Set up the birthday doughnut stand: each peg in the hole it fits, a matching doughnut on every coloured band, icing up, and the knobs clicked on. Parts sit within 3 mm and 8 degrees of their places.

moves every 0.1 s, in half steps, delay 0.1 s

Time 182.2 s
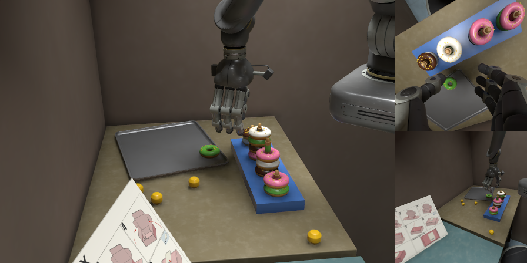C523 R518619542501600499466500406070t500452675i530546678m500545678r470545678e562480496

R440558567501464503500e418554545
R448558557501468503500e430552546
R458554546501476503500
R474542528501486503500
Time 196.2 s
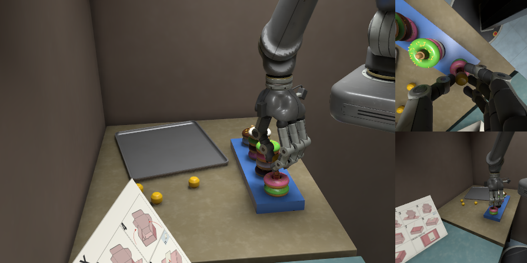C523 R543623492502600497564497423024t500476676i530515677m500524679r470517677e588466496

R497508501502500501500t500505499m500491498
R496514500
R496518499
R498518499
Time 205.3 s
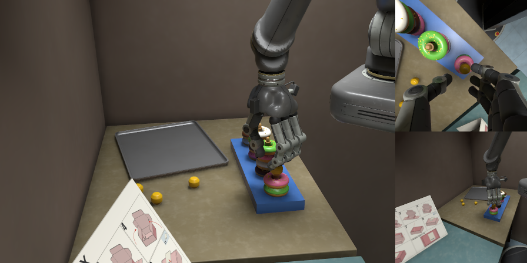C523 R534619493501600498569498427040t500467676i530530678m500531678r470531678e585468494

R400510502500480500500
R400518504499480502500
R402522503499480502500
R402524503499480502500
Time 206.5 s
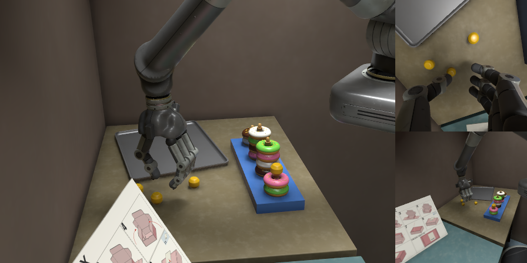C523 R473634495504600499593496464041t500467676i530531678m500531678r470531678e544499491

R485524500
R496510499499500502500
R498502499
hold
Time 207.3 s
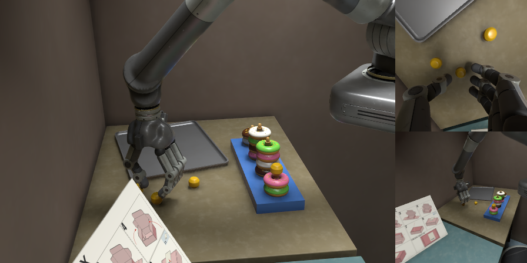C523 R468639496502600499594497466041t500467676i530531678m500531678r470531678e540504491

hold
R500506500
R502516501e496512488
R502530501e493522480
R502538501
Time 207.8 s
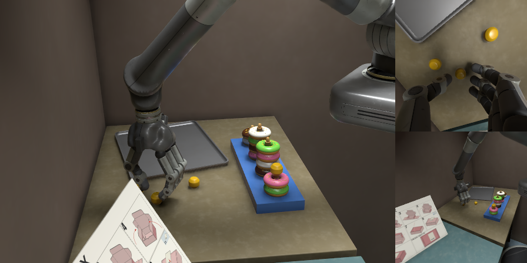C523 R468643496503600499594497466041t500467676i530531678m500531678r470531678e539507489

R500532500
R499522502
R500512500
hold
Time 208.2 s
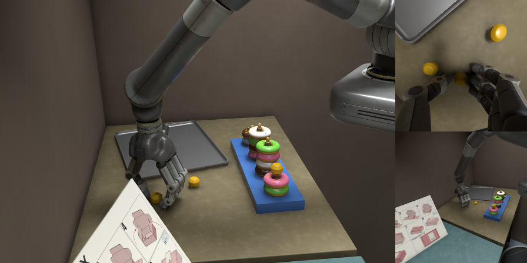C523 R468648496503600499594497466041t500467676i530531678m500531678r470531678e537510488

R500502500
Rt500504500i500496500m500496500r500497500
Rt500511500i500488500m500489500r500489500
Rt500511500i500488500m500489500
Rt500504500i500499500m500498500r500498500
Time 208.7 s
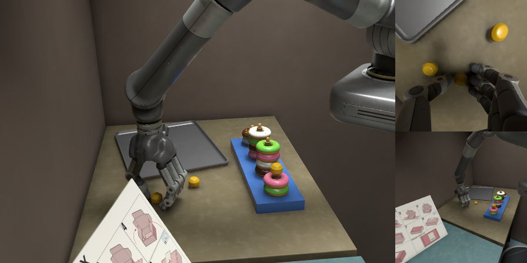C523 R468648496502600499594498466030t500472676i530524678m500525678r470525678e537511488

Rt500502499i500500499m500500499r500501500
Rt500504498i500500499m500498499r500501500
Rt500505498m500496499r500499499
Rt500505498i500497499m500495499r500497499
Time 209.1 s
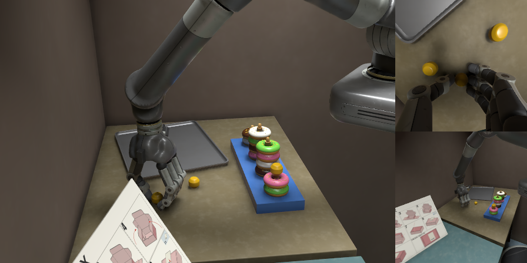C523 R468648496502600499594498466027t500475675i530522677m500525678r470524678e537511488

hold
Rt500504499
hold
R500498500
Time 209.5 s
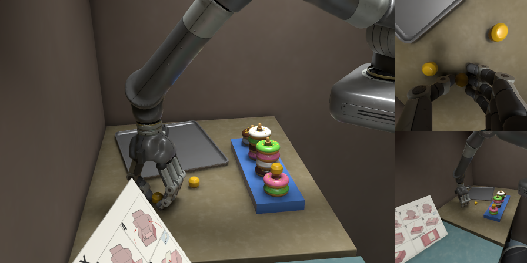C523 R468649496502600499594497466026t500476675i530520677m500525678r470522677e537511488

R500488500
R502476501m500494498
R516466504
R533458509500498500500
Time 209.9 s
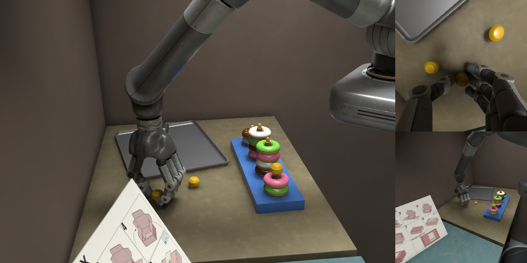C523 R469644496502600499594498466026t500476675i530520677m500525678r470521677e539507488

R555452517500496500500
R573448522500496500500
R584450527500494500500
R589452526501492498500
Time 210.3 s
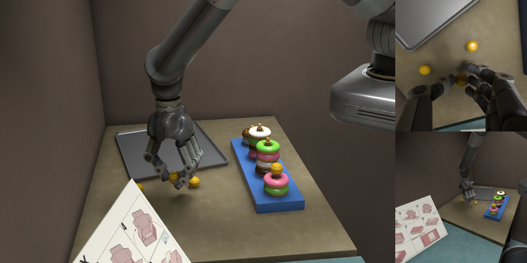C523 R484633500501600499595498469026t500476675i530520677m500525678r470521677e550492490

R589454526501494498500
R589456526501494498500
R590456527501492498500
R590456529501494498500
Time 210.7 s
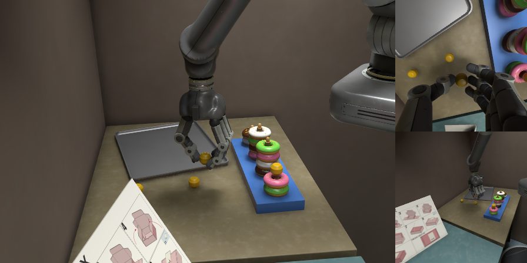C523 R504623506501600499597499475026t500476675i530520677m500525678r470521677e565478495

R590458527501494498500e574452518
R590460527501494498500
R590460527501494496500
R590462529501494496500
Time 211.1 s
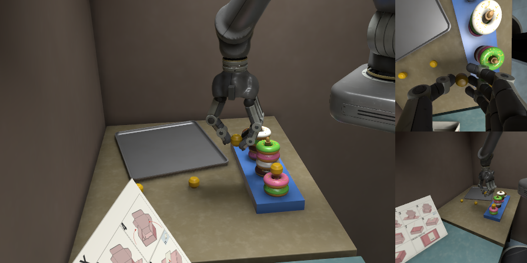C523 R522615511501600499598499478026t500476675i530520677m500525678r470521677e578469499

R580472525501494498500
R569482521
R546494514501498498500
R523506507
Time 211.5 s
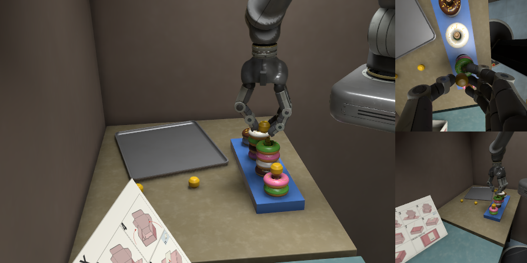C523 R539610515501600499598498482026t500476675i530520677m500525678r470521677e595462509

R507508503
hold
hold
hold
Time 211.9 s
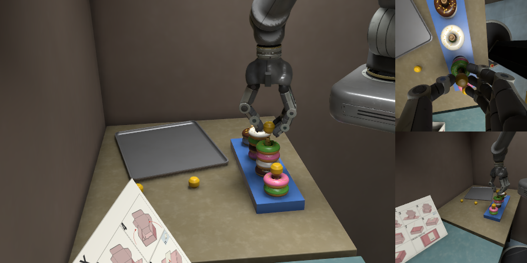C523 R541611516502600499598498482026t500476675i530520677m500525678r470521677e596461510

hold
R497508501503498499500
R497514503503498497500
R497518503
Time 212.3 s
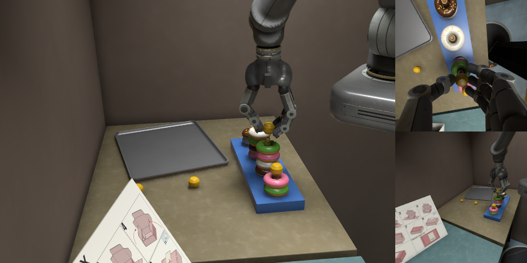C523 R540612516503600501599497483026t500476675i530520677m500525678r470521677e594462508

R499520502
R502520501
R502516501t500502500m500495499
R500510500t500501500m500498500e491506484
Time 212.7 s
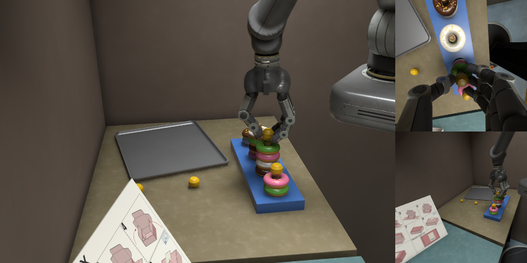C523 R540616516504600501598496483026t500476675i530520677m500525678r470521677e590464506

R500504500t500499500i500501500m500501500r500501500e498504484
Rt500498500i500502500m500502500r500503500e500502489
R503502499t500497500i500504500m500503500r500504500
hold
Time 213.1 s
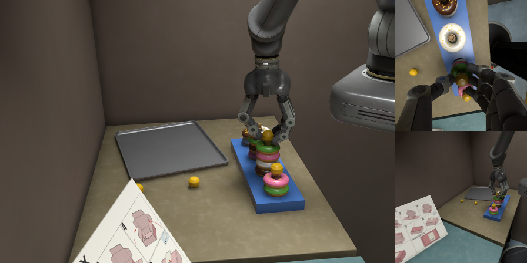C523 R540617516504600501599497483030t500474675i530521677m500527678r470524677e589464503

R500500500t500498500i500504500m500501500
Rt500498500i500504501r500502501
Rt500498500i500504501r500502501
Rr500502501
R502494501
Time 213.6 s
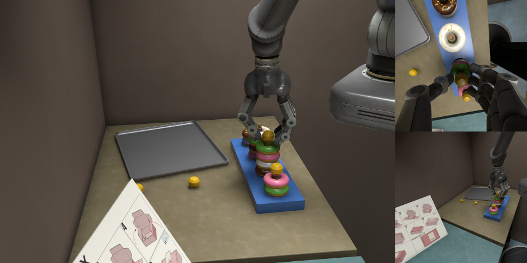C523 R540617516504600501598497483033t500471675i530527677m500528678r470526678e588464503

R503488499t500503500i500497500m500496500r500496500e516496498
R503482499t500504500i500496500m500495500
R501478498m500495500r500495500
R500480500t500504500i500496500m500495500r500495500
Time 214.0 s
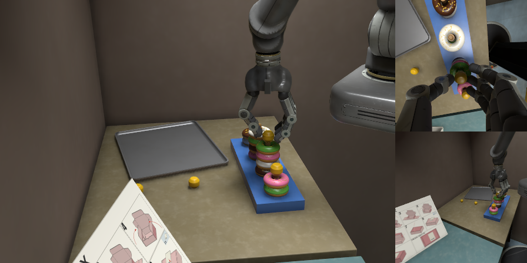C523 R541614516503600501599497483027t500474675i530524678m500524678r470523678e593463504

R499486502t500504500i500496500m500495500r500495500
R500490500m500495500r500495500
R500492500t500504500i500496500m500495500r500495500
R500492500t500504500i500496500m500495500r500495500
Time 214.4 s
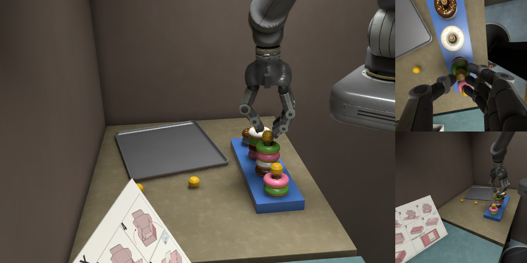C523 R541611516504600501599497483017t500478675i530520678m500518678r470518678e596462506

R500494500m500495500r500495500
Rt500504501i500496501m500495500r500495500
Rt500504501i500496501m500495500r500495500
Rt500504500i500496500m500495500r500495500
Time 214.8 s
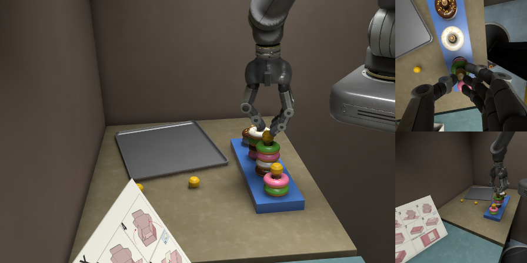C523 R541610516504600501598497483008t500482676i530516678m500513678r470512678e596462506

Rt500505500i500494500m500494500r500495500
R500502500t500505500i500494500
R500504500t500505500i500495500
R500510500t500505500i500495500
